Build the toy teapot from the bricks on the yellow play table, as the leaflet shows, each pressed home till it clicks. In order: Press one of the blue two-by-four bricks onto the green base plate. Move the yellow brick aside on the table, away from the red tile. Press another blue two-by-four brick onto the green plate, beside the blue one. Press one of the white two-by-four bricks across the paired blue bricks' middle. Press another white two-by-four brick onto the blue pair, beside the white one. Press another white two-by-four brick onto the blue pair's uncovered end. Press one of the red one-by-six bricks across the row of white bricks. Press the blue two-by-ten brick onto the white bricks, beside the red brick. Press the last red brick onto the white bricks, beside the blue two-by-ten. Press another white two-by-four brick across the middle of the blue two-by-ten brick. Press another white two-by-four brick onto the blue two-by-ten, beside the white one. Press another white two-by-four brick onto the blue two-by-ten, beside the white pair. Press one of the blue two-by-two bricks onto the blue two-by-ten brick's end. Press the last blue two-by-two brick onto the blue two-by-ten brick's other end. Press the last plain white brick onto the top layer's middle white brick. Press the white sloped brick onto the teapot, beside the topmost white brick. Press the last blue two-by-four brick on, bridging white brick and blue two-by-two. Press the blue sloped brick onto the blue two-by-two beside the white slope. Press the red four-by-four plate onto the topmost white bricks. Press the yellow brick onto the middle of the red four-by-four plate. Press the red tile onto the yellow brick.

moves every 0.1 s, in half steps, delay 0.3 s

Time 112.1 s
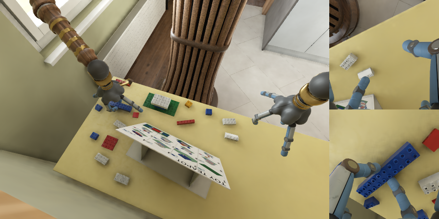C563 R432694354500600500466500406026t500477678i644500659m500523678r359500662e375570424 L619668316500600500600500500106t500562679i646500658m500437679r354500657e694532347

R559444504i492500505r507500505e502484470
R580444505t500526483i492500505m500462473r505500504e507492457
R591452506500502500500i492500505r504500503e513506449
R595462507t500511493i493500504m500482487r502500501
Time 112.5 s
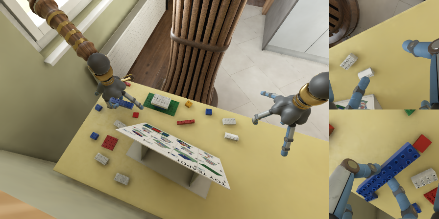C563 R437684355500600500466500406024t500478677i634500667m500522677r367500668e374567424 L619668316500600500600500500106t500562679i646500658m500437679r354500657e694532347

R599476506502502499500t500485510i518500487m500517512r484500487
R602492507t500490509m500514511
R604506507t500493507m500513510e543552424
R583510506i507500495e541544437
